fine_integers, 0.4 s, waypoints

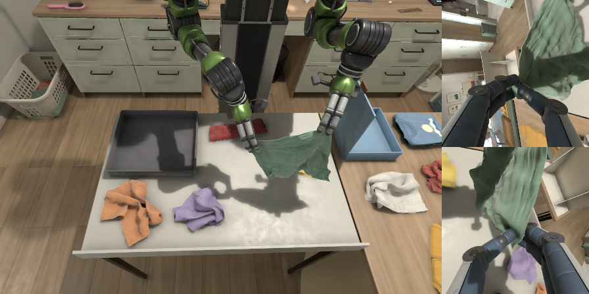R 398 -41 225, 65 33 -69, 76 -29 58, 0, tips 0 -7 146, 12 4 147, -12 6 149. L 427 134 346, 75 -39 -53, -47 25 -85, 0, tips 0 6 146, 12 -3 147, -12 -4 147. Base. Camera 828 -177 868, -55 5 -83, 4 100 3
39841,-4057,22522,20896,17532,11465,0,0,-680,14620,1152,425,14688,-1152,568,14857,42662,13413,34559,-12336,20363,-11269,0,0,583,14582,1152,-332,14749,-1151,-375,14714,0,0,0

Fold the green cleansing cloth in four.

40207,-7573,26022,18498,16494,9961,0,0,1096,13679,1151,-863,14052,-1152,-1138,14037,41644,12951,32059,-12262,20424,-11305,0,0,-1111,13692,1152,1100,14030,-1151,893,14083,-65,-30,0
